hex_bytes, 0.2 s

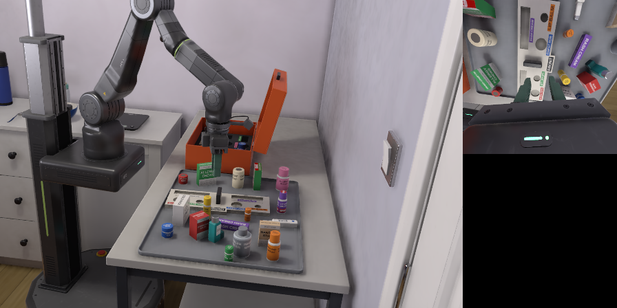R -11 550 1213, 1 100 0, 15 0 -99, 37. Camera 1511, 2 38 92, 100 -6 0

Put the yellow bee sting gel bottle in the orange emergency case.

733A06825800800800AAA
